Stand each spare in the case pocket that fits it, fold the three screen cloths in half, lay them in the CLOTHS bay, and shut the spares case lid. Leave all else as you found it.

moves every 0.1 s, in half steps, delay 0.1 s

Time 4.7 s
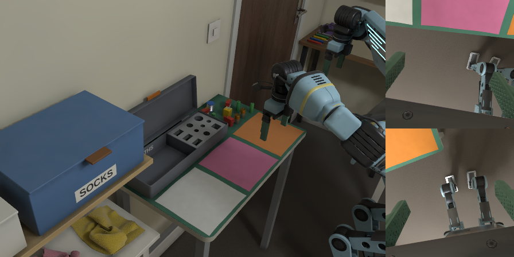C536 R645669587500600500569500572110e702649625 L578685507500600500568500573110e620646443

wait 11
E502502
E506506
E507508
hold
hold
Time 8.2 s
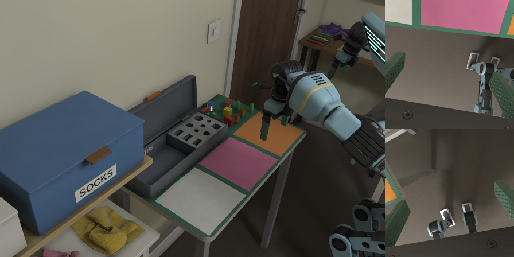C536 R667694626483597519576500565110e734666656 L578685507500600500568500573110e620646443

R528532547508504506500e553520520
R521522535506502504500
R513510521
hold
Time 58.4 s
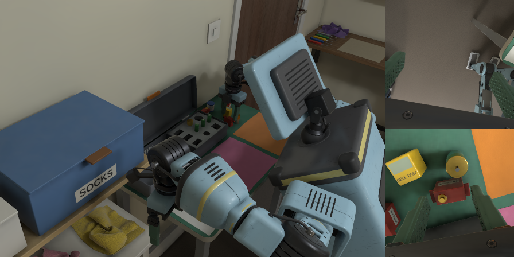C536 R553732593500600500574500433054e627689610 L497685404499600500543500590110e556645356

R500510500
R500506500
hold
hold
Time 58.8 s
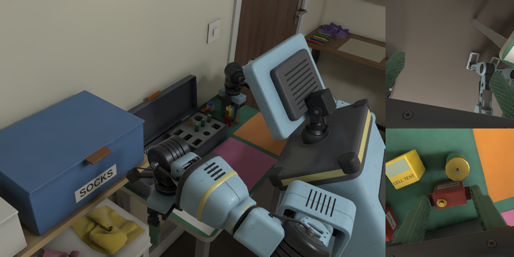C536 R553734593501600500574500433054e627690610 L497685404499600500543500590110e556645356

hold
R500500500498502501494
hold
R500500500500500500494
hold
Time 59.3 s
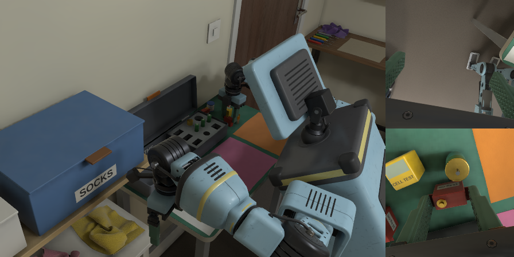C536 R553734593500600500573500432042e627690610 L497685404499600500543500590110e556645356

R500498500500500500494
hold
hold
hold
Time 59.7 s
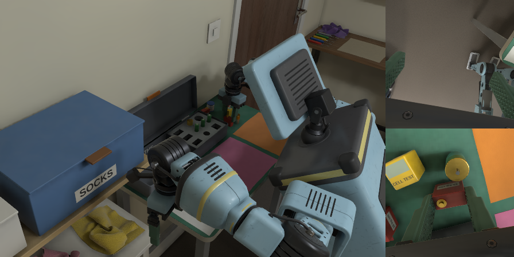C536 R553734593500600500573500432039e627690610 L497685404499600500543500590110e556645356

R500500500500500500494
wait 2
R500486500
R500470500
R500454500
R500448500
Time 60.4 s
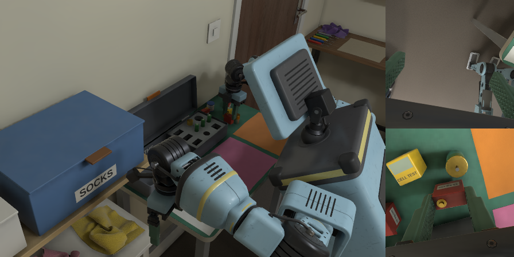C536 R553726593500600500573500432039e627688610 L497685404499600500543500590110e556645356

R500440500
R499438498e491470494 Le501500502
R498436497500498500500
R494440492502496499500
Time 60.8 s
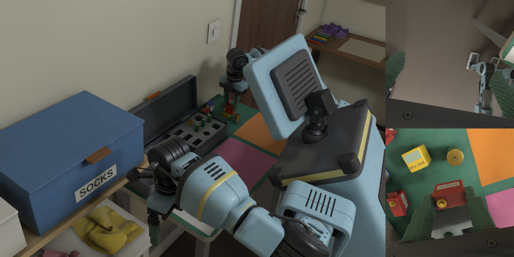C536 R553715593500600500574500432039e625682608 L497685404500600500543500590110e556645357

R486460485502486499500
R481482482500476500500
R479494479500472500500e481488492
R475498477500472500500e479478489
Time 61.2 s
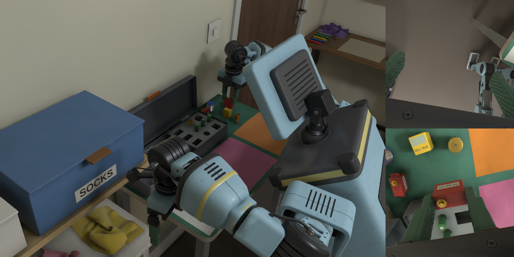C536 R549709589500600500583500444039e620679606 L497685404500600500543500590110e556645357

R473500475500472500500e479482489
R474500472500472500500
R475500474501472502500
R475500474500472503500
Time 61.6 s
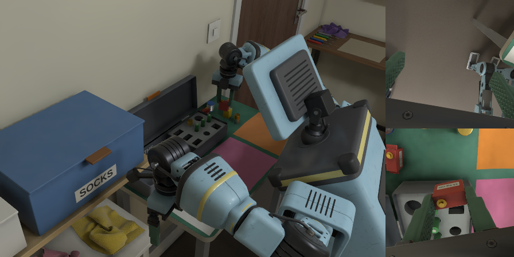C536 R543709583500600500593500463039e614676604 L497685404499600500543500590110e556646357

R473500475498470501500
R473500475500470500500
R475500474500472500500
R475500474500472500500
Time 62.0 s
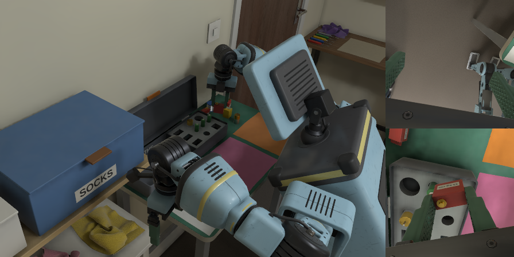C536 R537709577500600500599500487039e608676601 L497685404499600500543500590110e556646357

R474500472500472500500
R474500472500472500500
R475500474500472500500
R473500475500472500500
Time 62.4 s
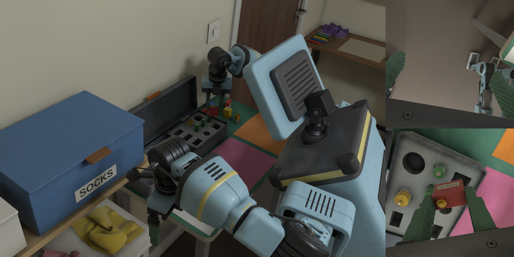C536 R532709572500600500600500505039e601676598 L497685404499600500543500590110e556646357

R473500475501472502500
R475500474501472502500
R475498474500472500500
R473498475500472500500e473490478
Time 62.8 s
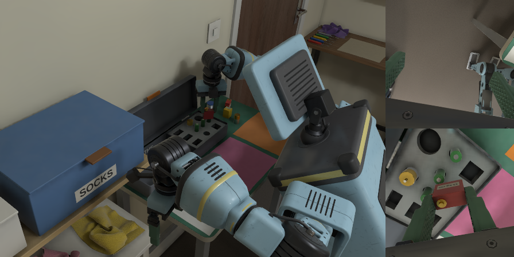C536 R526709566500600500596500527039e595676594 L497685404499600500543500590110e556646357

R473500475500472500500
R475500474500470500500
R475502474500470500500
R473500475501472502500
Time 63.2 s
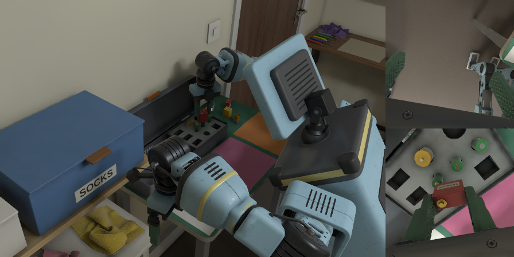C536 R521709561500600500588500547039e590675589 L497685404500600500543500590110e556645356

R475498474501472502500
R474498472500472500500
R474500472500472500500
R473500475500472500500
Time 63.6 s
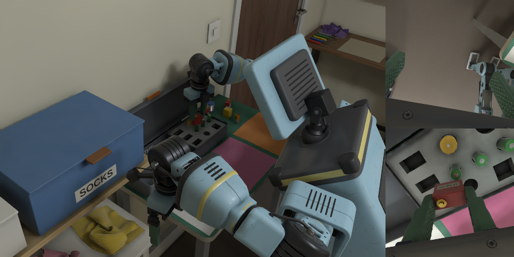C536 R514709554500600500575500567039e584675583 L497685404499600500543500590110e556645357

R475500477500472500500
R476502475500472500500
R481508479500478500500
R485516484500484500500
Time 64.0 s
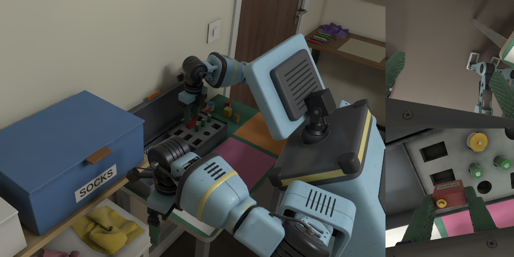C536 R510710550500600500562500578039e579675577 L497685404499600500543500590110e556645357

R491526492498490501500
R496530498
R498528501
R500522500
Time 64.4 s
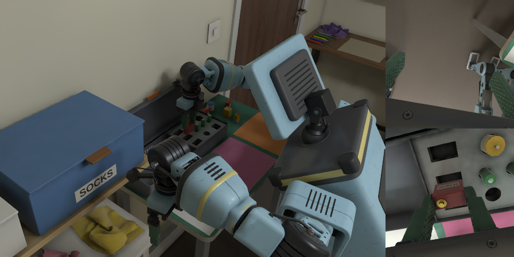C536 R509716549500600499559500581039e578678578 L497685404499600500543500590110e556645357

R502512499
hold
hold
R500500500
R498504501
